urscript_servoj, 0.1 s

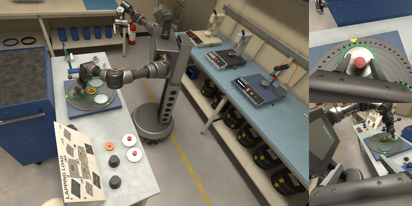R joints 74 62 -36 125 -64 44 -100, 389 -198 329, -12 87 -48, 99 16 4, 110. L joints 97 35 -107 82 -56 -12 -51, 709 288 85, 49 -5 -87, -11 -99 -1, 56. Torso joints 723. Base. Camera 306 1244 1093, -15 -65 -75, -99 6 14
servoj([1.2858, 1.0743, -0.6300, 2.1843, -1.1110, 0.7729, -1.7501]) # right
rq_move(0) # right
servoj([1.6958, 0.6084, -1.8664, 1.4240, -0.9727, -0.2098, -0.8872]) # left
rq_move(124) # left
set_torso([0.723])
set_base([0.000, 0.000, 0.0000])

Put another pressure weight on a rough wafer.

servoj([1.2858, 1.0756, -0.6288, 2.1855, -1.1101, 0.7738, -1.7488]) # right
servoj([1.7026, 0.6105, -1.8647, 1.4300, -0.9815, -0.2076, -0.8831]) # left
set_base([0.000, 0.000, 0.0005])
